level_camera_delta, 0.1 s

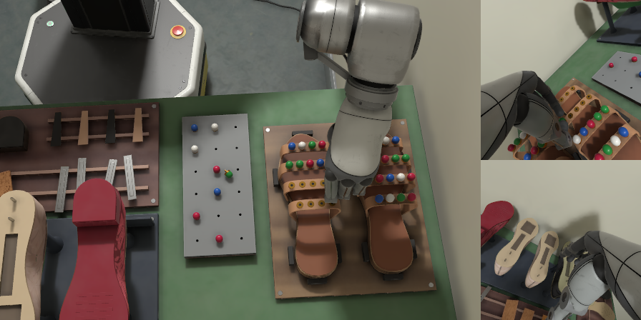R -406 538 267, 0 100 0, -9 0 -100, 104, tips 9 -10 133, 25 112 135, 7 113 135, -11 113 131. L 125 765 271, -1 100 -7, 21 7 98, 1, tips 18 -38 123, 19 -63 124, 7 -48 74, -11 -44 67. Base. Camera 839, -1 93 37, 100 2 0

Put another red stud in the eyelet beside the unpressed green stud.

R500500500 L500495500500500500505t499504500i499496500m499500502r500501504 B500500500
